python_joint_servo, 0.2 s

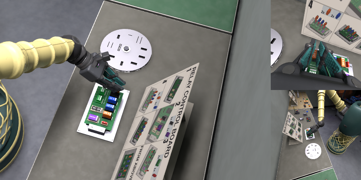R joints 137 23 34 121 57 55 121, 785 -142 92, 73 -19 -66, -24 -97 0, 12. Torso joints 531. Camera 765 -838 1296, 6 49 -87, 100 2 8
arm.servo_j([2.390, 0.395, 0.592, 2.104, 0.994, 0.955, 2.108])
arm.gripper.move(0.012)
torso.move(0.531)

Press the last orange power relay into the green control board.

arm.servo_j([2.397, 0.402, 0.576, 2.117, 0.981, 0.950, 2.117])
arm.gripper.move(0.000)
